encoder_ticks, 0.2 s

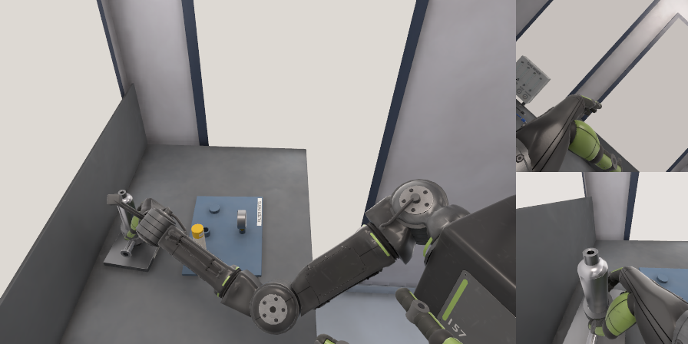R joints 59 2 61 70 -77 -59 87, 515 -655 79, 48 -40 -78, -63 -78 1, 52, tips 13 10 124, 23 77 125, 6 77 125, -10 43 56, -22 41 51. L joints 75 20 -29 141 38 -82 125, 353 -20 503, 17 -98 -2, -96 -16 -23, 96, tips 15 12 123, 21 -106 124, 4 -106 125, -13 -107 122, -28 -104 102. Torso joints 461. Base. Camera 527 105 851, -33 -68 -65, -90 44 0
2722,2073,2746,2849,1169,1381,3041,52,13,10,124,23,77,125,6,77,125,-10,43,56,-22,41,51,2899,2280,1716,3650,2484,1120,3467,96,15,12,123,21,-106,124,4,-106,125,-13,-107,122,-28,-104,102,461,0,0,2048

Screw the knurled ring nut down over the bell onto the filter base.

2770,2135,2703,2642,998,1237,3358,37,15,30,122,23,69,124,6,69,123,-10,43,56,-21,41,51,2899,2279,1714,3649,2483,1120,3466,96,15,12,123,21,-106,124,4,-106,125,-13,-107,122,-28,-104,102,461,0,0,2048
